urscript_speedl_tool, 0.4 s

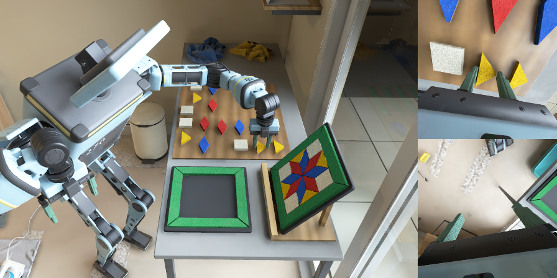R -358 737 561, 0 100 0, 67 0 74, 110. L 219 957 1034, 0 100 0, 100 0 -2, 42. Base. Camera 988, 0 67 74, 100 0 0

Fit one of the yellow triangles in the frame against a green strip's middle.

speedl(in_tool([0.000, 0.000, 0.000, 0.00, 0.00, 0.00]), a=5) # right
rq_move(0) # right
speedl(in_tool([0.000, 0.000, 0.000, 0.00, 0.00, 0.00]), a=5) # left
rq_move(174) # left
set_base([0.000, 0.000, 0.000])
